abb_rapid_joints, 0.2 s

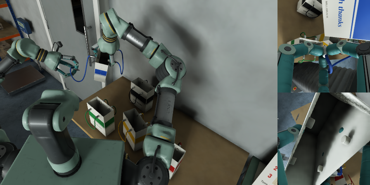R joints 112 14 -71 82 -132 120 -59, 566 -1 1337, 41 20 -89, 1 -98 -22, 68, tips 0 -49 146, 35 21 146, -28 23 144. L joints 85 51 -59 93 -84 82 -63, 553 157 1258, 19 -81 -55, 6 -55 83, 6, tips 0 14 132, 8 -5 132, -9 -6 132. Torso joints 452. Base. Camera -170 -163 1801, 73 0 -68, 5 -100 6
T_ROB_R: MoveAbsJ [111.5,14.4,-70.7,81.9,-132.4,119.6,-59.0], vmax, fine, tool0;
T_ROB_R: g_MoveTo 67.7;
T_ROB_R: Set_thumb [0.0,-48.7,146.4];
T_ROB_R: Set_index [34.8,20.6,145.6];
T_ROB_R: Set_middle [-28.5,22.9,144.4];
T_ROB_L: MoveAbsJ [84.7,51.0,-59.4,92.5,-84.1,82.2,-62.7], vmax, fine, tool0;
T_ROB_L: g_MoveTo 6.3;
T_ROB_L: Set_thumb [0.0,13.8,131.7];
T_ROB_L: Set_index [7.8,-5.1,132.2];
T_ROB_L: Set_middle [-8.7,-5.8,132.5];
Set_torso [451.7];
Set_base [0.0,0.0,0.0];

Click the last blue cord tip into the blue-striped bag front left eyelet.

T_ROB_R: MoveAbsJ [111.6,14.4,-70.7,81.9,-132.4,119.7,-58.9], vmax, fine, tool0;
T_ROB_R: g_MoveTo 52.9;
T_ROB_R: Set_thumb [0.0,-37.5,145.7];
T_ROB_R: Set_index [30.5,11.2,144.7];
T_ROB_R: Set_middle [-26.0,18.9,144.0];
T_ROB_L: MoveAbsJ [86.0,47.6,-54.8,85.4,-79.6,84.2,-87.7], vmax, fine, tool0;
T_ROB_L: g_MoveTo 5.4;
T_ROB_L: Set_thumb [0.0,-2.8,119.5];
T_ROB_L: Set_index [-12.6,7.2,110.3];
T_ROB_L: Set_middle [12.9,7.4,110.4];
Set_base [0.0,-0.1,0.0];
